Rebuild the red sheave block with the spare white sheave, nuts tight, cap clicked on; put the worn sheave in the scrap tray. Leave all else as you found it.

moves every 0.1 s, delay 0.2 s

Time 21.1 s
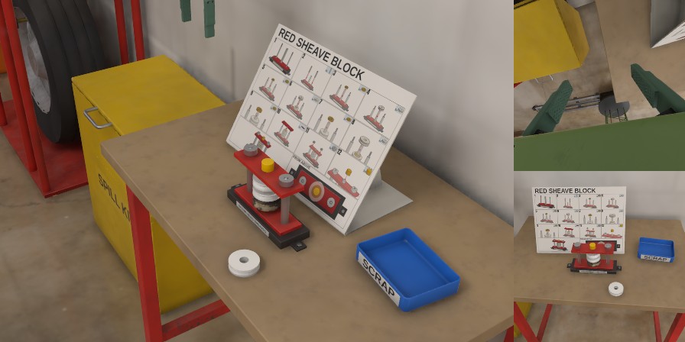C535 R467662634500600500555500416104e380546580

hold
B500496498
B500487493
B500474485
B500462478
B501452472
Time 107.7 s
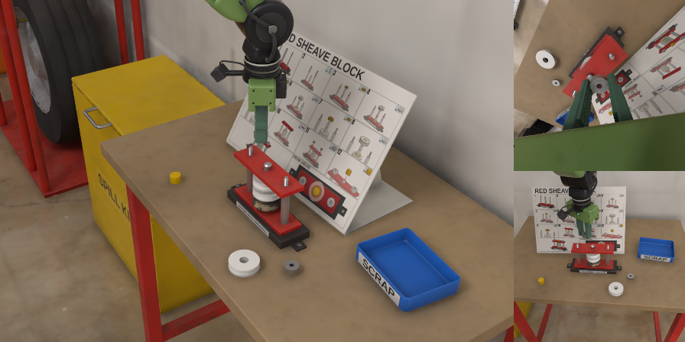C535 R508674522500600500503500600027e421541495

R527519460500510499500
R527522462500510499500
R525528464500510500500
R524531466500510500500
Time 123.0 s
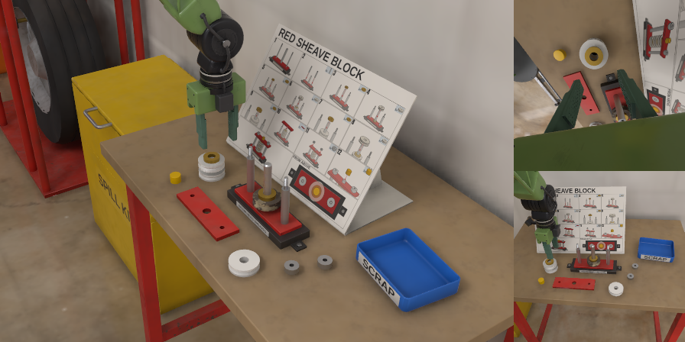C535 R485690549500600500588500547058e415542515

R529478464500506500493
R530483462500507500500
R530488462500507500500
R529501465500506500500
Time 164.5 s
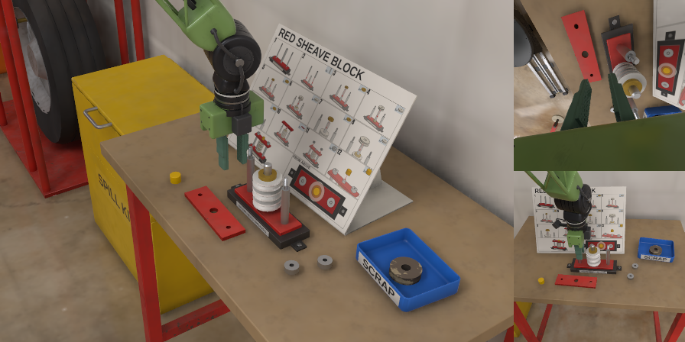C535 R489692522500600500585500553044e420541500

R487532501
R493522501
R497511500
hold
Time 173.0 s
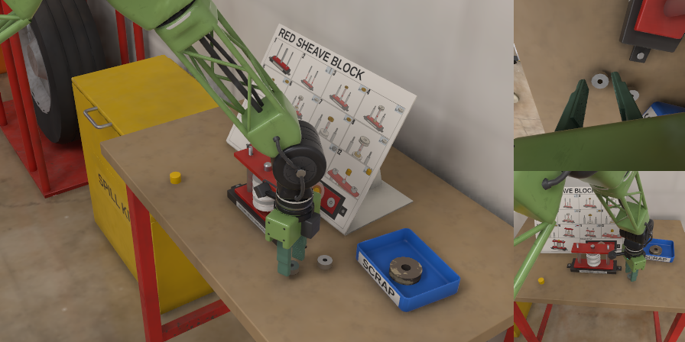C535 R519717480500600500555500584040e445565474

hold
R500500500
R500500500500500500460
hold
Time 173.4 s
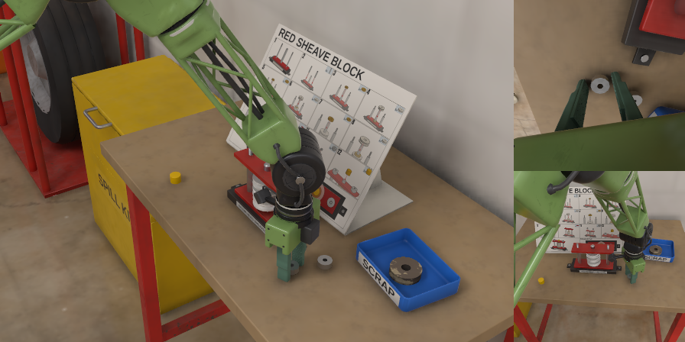C535 R519718480500600500555500584040e445566474

R500500500
hold
hold
hold
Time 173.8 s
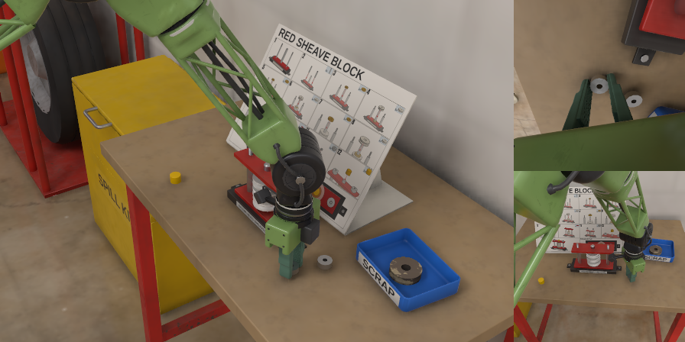C535 R519718480500600500555500584025e445566474

hold
hold
R500488500500497500500
R500474501500494500500
R499459505500490500500
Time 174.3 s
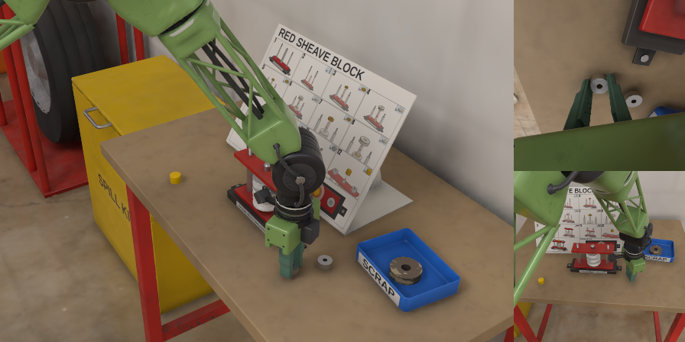C535 R519717480500600500553500585025e445565474

R499454509500487500500
R499451515500485500500
R499452520500485500500
R498457528500485501500
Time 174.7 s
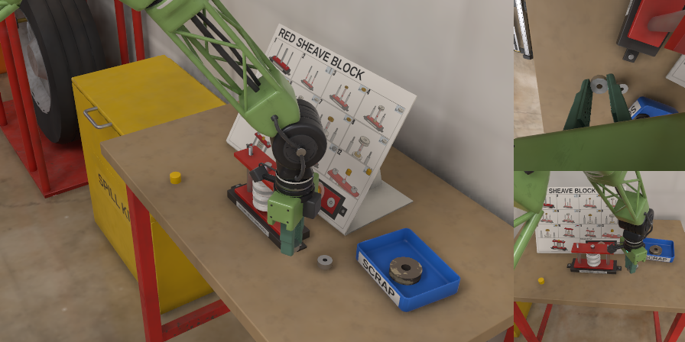C535 R519700483500600500540500592025e436553475

R497462534500485501500
R496472540500485500500
R496482542500486500500
R497497533500489500500
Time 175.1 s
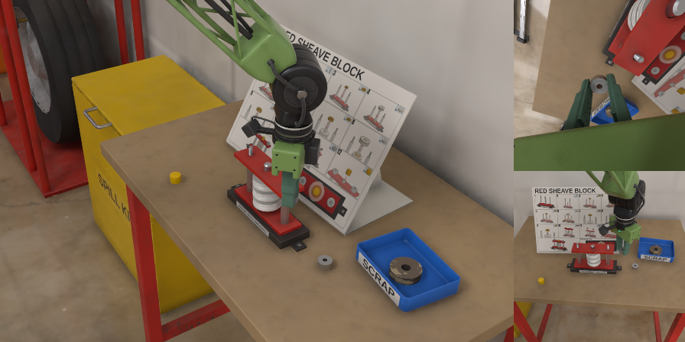C535 R518683495500600500519500598025e429546483

R499507520500493500500
R500507508500496500500
R500503502
hold
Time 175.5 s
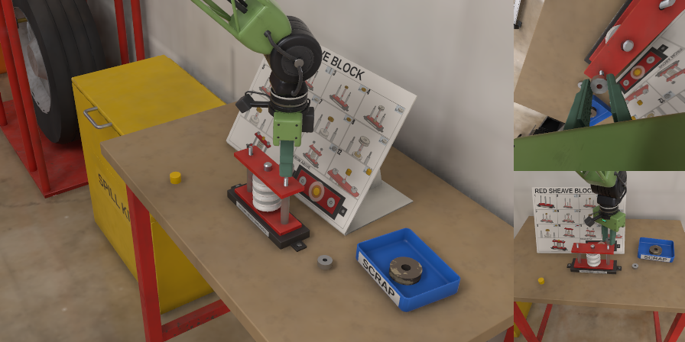C535 R517682507500600500504500600025e428547489

hold
hold
R500502500
R500504500
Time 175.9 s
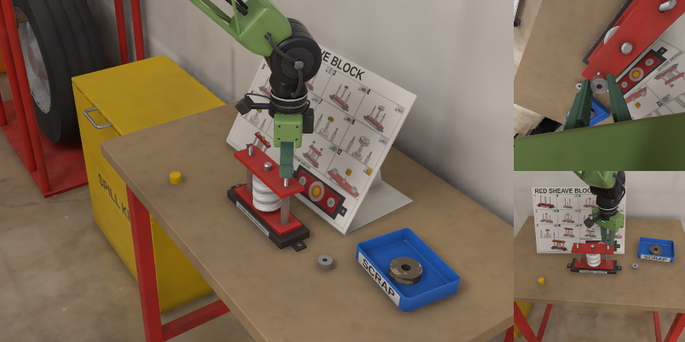C535 R517682507500600500504500600025e428547489

R500506500
R500506500
R500506500
R500505500
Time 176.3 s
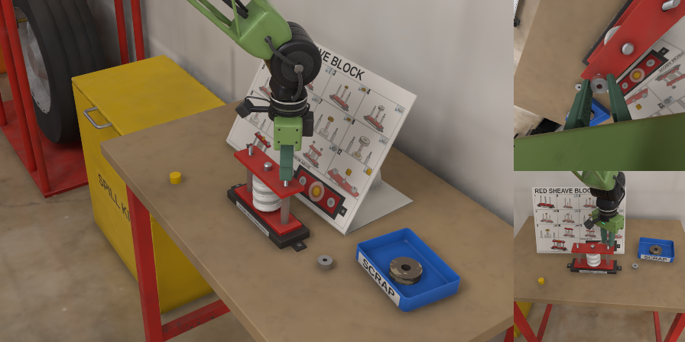C535 R517684507500600500504500600025e429548489

R499505500
R499506500
R500505500
R500503500
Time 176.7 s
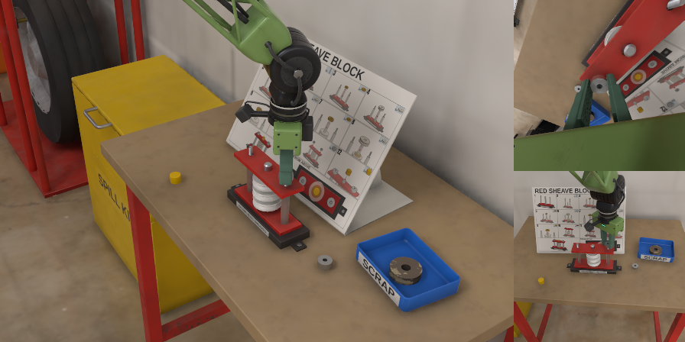C535 R517687507500600500504500600025e430549489

hold
hold
R500501500500517500500
R500501500501534500500
R500501500500541500500
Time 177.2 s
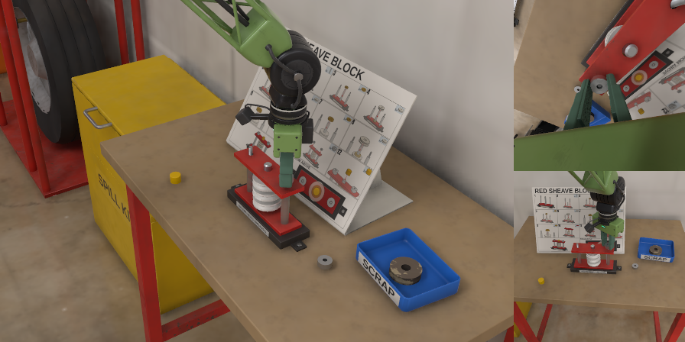C535 R517687507500600500506500600025e431549489

R500501500500542500500
R500501500500542500500
R500501500500542500500
R500501500500542500500
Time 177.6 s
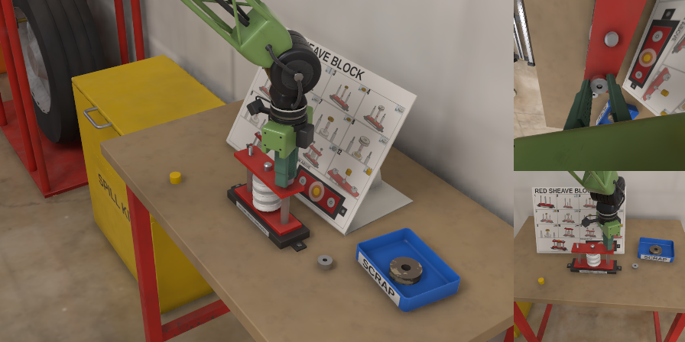C535 R517687507500600500568500574025e431549489

R500501500500542500500
R500501500500541500500
R500501500500541500500
R500501499500542500500
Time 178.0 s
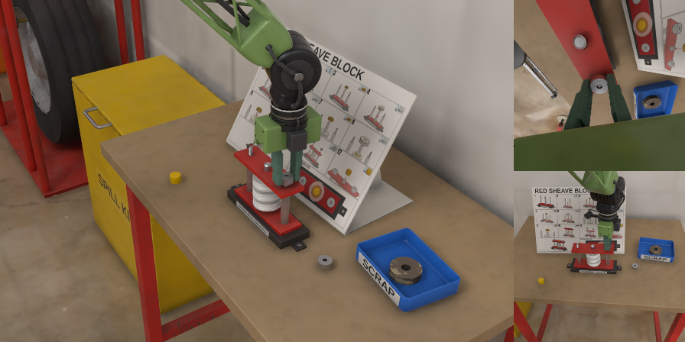C535 R517687508500600500596500528025e431549489

R500501499500542500500
R500501499500541500500
R500501499500541500500
R499501499500542500500
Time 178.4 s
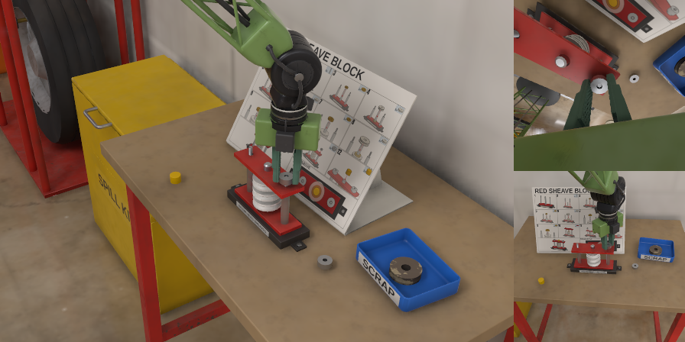C535 R517687508500600500594500467025e431549489

R499501499500542500500
R499501499500541500500
R499501499500541500500
R499501499500542500500
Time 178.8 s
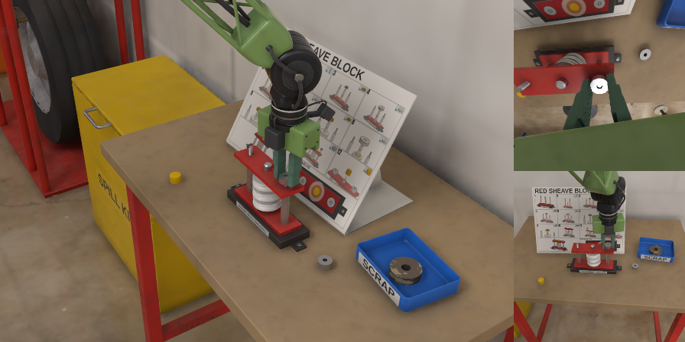C535 R517688507500600500558500418025e431549489

R499501499500542500500
R499501499500541500500
R499501499500541500500
R499501499500542500500
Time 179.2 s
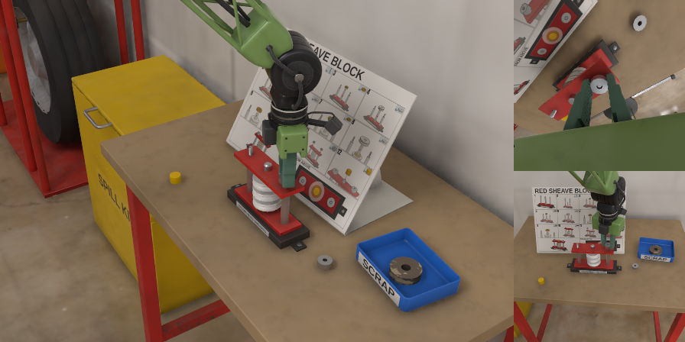C535 R517688507500600500493500400025e431549489

R499501499500542500500
R499501499500542500500
R499501500500541500500
R499501500500541500500
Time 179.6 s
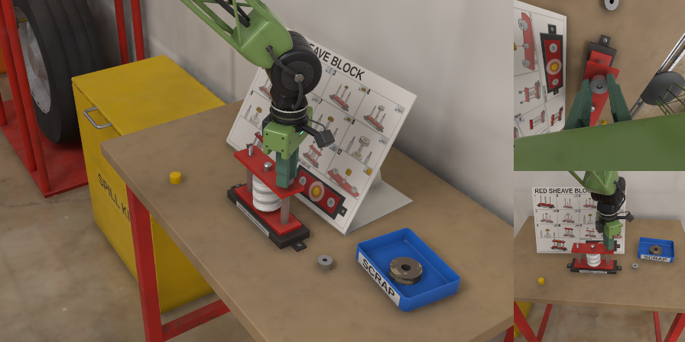C535 R517688507500600500442500419025e431549489

R499501500500542500500
R499501500500542500500
R499501500500541500500
R499501500500541500500
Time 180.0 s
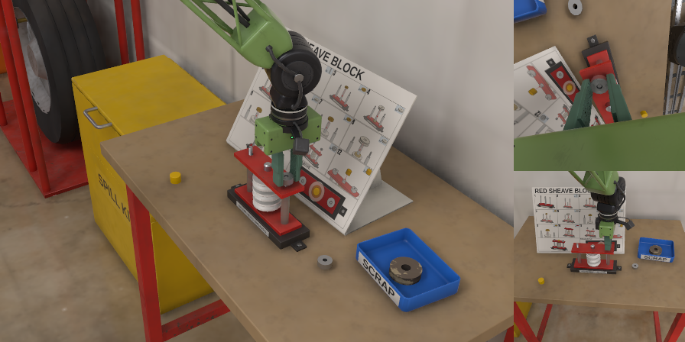C535 R517688507500600500405500467025e431549489

R499501500500542500500
R499501500500542500500
R499501500500541500500
R499501500500541500500
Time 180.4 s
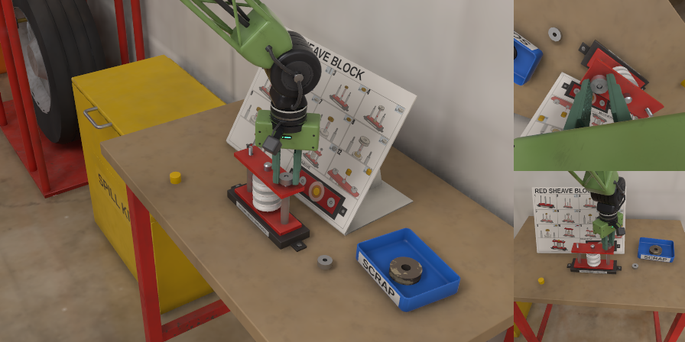C535 R517688507500600500404500528025e431549489

R499501500500542500500
R499501500500542500500
R499501500500532500500
R499501500500516500500
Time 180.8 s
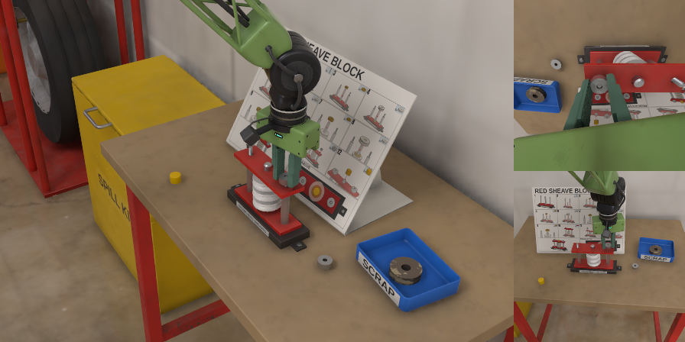C535 R517688507500600500444500583025e431549489

hold
hold
R500500500500500500500
hold
